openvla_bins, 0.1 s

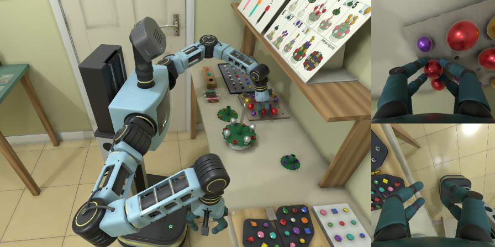R 57 278 689, 0 76 65, -99 -10 12, 36, tips 19 -26 131, 19 26 131, -19 26 131, -19 -26 131. L 402 -67 1264, 27 75 60, 17 -65 74, 21, tips 19 18 131, 19 -19 132, -19 -19 132, -19 19 131. Base. Camera 1601, 0 -76 -65

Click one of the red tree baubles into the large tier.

128 128 128 128 128 128 82 128 128 128 128 128 128 128 128 128 128 128 128 127 123 122 128 128 128 13 128 126 127 128 132 126 128 132 126 128 125 127 128 128 128
